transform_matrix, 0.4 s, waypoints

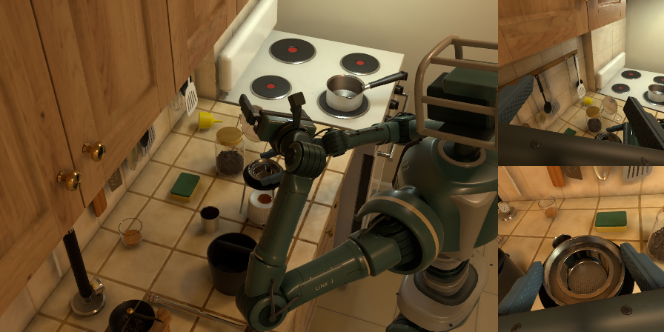R 510 72 183, 70 55 -46, 62 -78 1, 92. L 372 243 564, 83 -55 -11, -55 -76 -34, 110. Base. Camera -252 1067 1329, 47 -57 -67, -77 -64 0
right matrix: 0.353 0.622 0.699 0.510 0.292 -0.783 0.549 0.072 0.889 0.011 -0.458 0.183; gripper: 0.092
left matrix: -0.108 -0.553 0.826 0.372 -0.343 -0.759 -0.553 0.243 0.933 -0.343 -0.108 0.564; gripper: 0.110
base: 0.000 0.000 0.000

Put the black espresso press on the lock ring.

right matrix: 0.355 0.622 0.698 0.510 0.294 -0.783 0.548 0.073 0.887 0.011 -0.461 0.183; gripper: 0.079
left matrix: 0.304 -0.362 0.881 0.456 -0.220 -0.927 -0.305 0.261 0.927 -0.101 -0.361 0.522
